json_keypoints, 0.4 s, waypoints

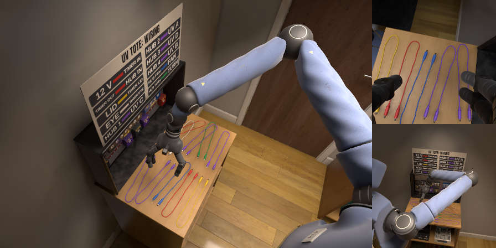R 694 32 178, -12 36 -93, 90 44 5, 97, tips 0 -65 177, 15 54 178, -15 54 178. Base. Camera 311 341 1132, 41 -45 -79, -68 -73 7
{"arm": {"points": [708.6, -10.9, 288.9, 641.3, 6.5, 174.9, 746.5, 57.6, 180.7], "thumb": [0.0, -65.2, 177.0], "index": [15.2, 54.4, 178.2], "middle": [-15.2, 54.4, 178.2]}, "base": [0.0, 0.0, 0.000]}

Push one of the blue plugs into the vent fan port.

{"arm": {"points": [704.2, 1.3, 275.4, 653.2, 25.1, 161.1, 729.6, 62.5, 166.7], "thumb": [0.0, -50.7, 176.5], "index": [15.2, 34.4, 161.7], "middle": [-15.2, 34.4, 161.7]}, "base": [0.1, 0.1, 0.001]}
